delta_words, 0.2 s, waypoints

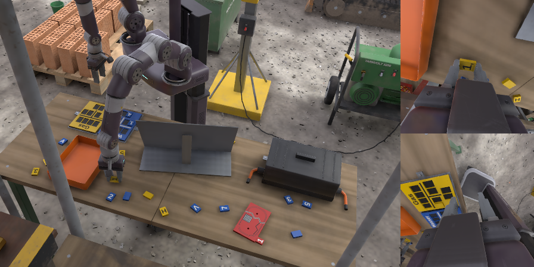R -454 1137 1566, 1 100 0, 31 0 95, 50. L -298 1234 1002, 0 100 0, 100 0 -7, 37. Base. Camera 1270, 3 69 72, 100 -5 0

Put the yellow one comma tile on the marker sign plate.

R left 16 down 2 away 22 tipaway 1 tipleft 1 L left 11 up 22 away 23 cw 1 close 11 B500500500
